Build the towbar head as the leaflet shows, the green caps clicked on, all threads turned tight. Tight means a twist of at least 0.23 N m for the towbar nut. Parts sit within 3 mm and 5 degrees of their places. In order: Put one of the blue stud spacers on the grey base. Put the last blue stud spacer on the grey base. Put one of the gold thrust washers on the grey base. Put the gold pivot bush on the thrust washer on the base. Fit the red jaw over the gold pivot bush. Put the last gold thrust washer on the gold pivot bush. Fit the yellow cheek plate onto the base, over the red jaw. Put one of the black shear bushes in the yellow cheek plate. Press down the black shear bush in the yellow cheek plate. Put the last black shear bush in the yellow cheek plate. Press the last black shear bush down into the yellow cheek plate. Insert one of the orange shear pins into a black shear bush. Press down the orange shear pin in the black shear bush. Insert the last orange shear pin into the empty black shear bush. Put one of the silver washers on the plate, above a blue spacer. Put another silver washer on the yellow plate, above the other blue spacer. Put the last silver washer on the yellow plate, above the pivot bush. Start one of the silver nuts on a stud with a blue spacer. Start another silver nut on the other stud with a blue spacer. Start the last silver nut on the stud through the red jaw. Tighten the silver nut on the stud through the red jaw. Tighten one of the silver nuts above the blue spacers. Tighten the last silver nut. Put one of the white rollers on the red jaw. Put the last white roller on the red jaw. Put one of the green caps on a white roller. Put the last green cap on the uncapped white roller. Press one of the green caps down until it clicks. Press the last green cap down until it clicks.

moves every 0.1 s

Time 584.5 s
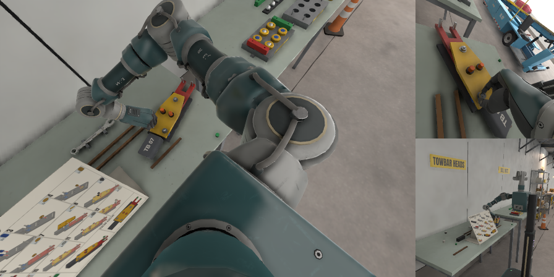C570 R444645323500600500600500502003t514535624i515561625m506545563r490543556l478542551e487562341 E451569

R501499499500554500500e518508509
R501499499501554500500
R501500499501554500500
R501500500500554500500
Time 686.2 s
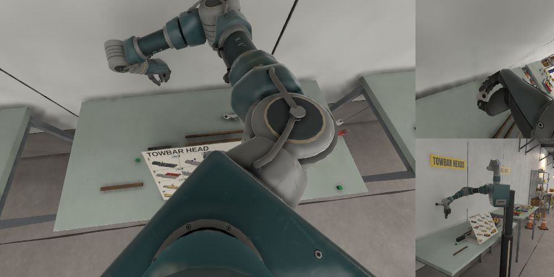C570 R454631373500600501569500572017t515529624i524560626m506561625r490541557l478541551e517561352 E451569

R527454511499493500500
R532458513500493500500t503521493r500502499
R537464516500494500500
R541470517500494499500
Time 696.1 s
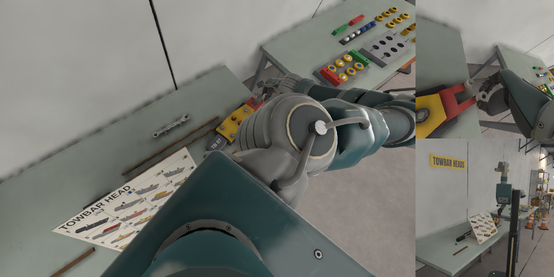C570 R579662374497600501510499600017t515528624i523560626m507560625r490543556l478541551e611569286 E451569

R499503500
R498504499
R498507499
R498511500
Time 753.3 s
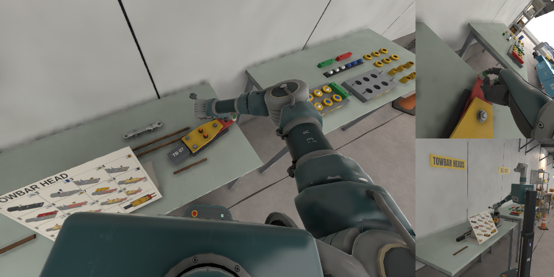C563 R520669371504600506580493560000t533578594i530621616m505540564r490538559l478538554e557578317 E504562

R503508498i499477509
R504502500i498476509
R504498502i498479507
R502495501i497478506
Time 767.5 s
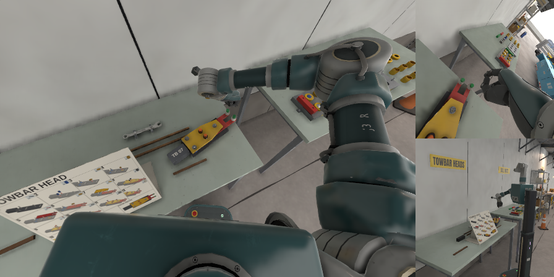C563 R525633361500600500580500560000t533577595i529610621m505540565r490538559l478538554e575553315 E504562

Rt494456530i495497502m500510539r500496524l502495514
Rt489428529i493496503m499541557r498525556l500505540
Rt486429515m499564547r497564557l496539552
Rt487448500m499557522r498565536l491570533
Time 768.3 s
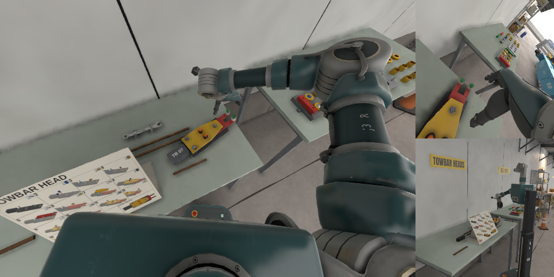C563 R525633361500600500580500560096t515488623i521604625m504606625r488605622l473601604e575553315 E504562

hold
Rr500501500l500503499
hold
hold
hold
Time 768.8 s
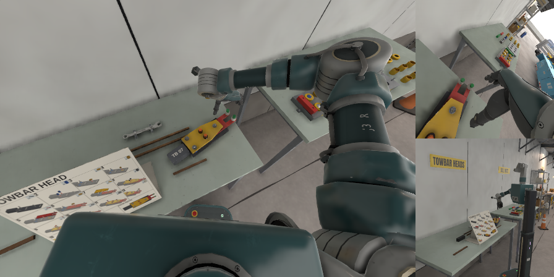C563 R525633361500600500580500560096t515488623i521604625m504606625r488607621l473603603e575553315 E504562

hold
hold
hold
hold
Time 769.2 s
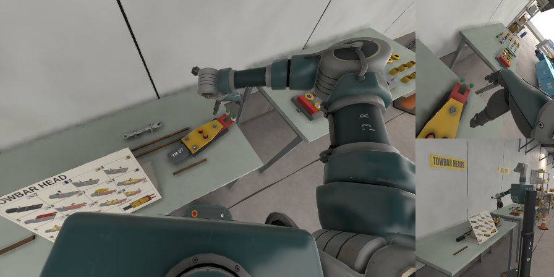C563 R525633361500600500580500560096t515488623i521604625m504606625r488607621l473603603e575553315 E504562

hold
hold
hold
hold
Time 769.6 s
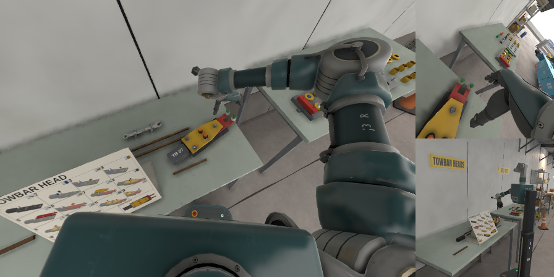C563 R525633361500600500580500560096t515488623i521604625m504606625r488607621l473603603e575553315 E504562

done
